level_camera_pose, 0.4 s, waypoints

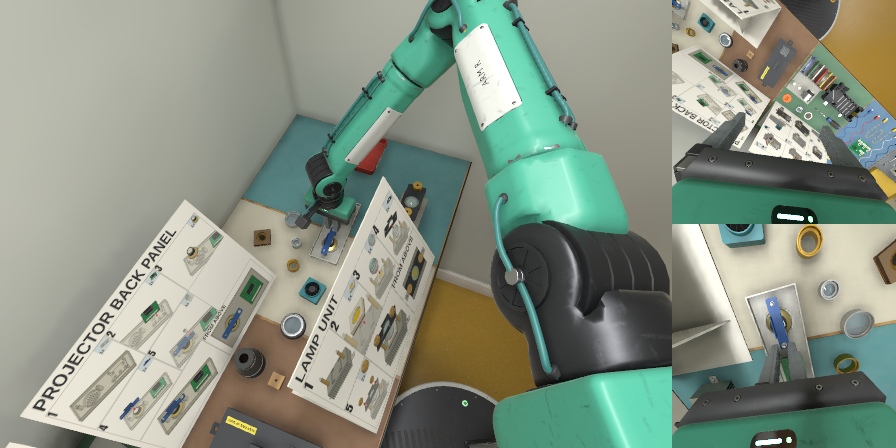R -54 802 462, 1 100 0, -90 1 43, 13. L -258 380 -83, 0 100 0, 8 0 -100, 110. Base. Camera 853, -5 86 50, 100 6 0
R486700366501600500410501543013 L435595229500600500508500400110 B500500500

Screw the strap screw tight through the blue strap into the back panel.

R486701366501600500410501456016
